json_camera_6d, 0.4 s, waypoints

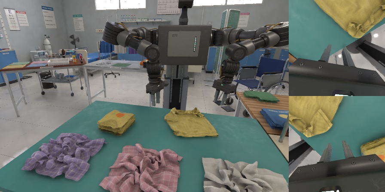R 68 38 941, 8 93 36, -62 33 -71, 35. L 438 33 944, -11 92 38, -49 -38 78, 36. Base. Camera 1277, 0 -93 -37
{"right": {"position": [0.068, 0.038, 0.941], "rotation": [0.779, 0.172, -0.603, -0.623, 0.329, -0.710], "gripper": 0.035}, "left": {"position": [0.438, 0.033, 0.944], "rotation": [-0.864, 0.099, -0.494, -0.492, -0.379, 0.784], "gripper": 0.036}, "base": [0.000, 0.000, 0.000]}

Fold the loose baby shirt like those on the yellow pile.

{"right": {"position": [0.138, 0.067, 0.930], "rotation": [0.537, 0.295, -0.790, -0.843, 0.222, -0.490], "gripper": 0.035}, "left": {"position": [0.380, 0.042, 0.965], "rotation": [-0.713, 0.121, -0.691, -0.667, -0.421, 0.615], "gripper": 0.036}, "base": [0.000, 0.000, 0.000]}
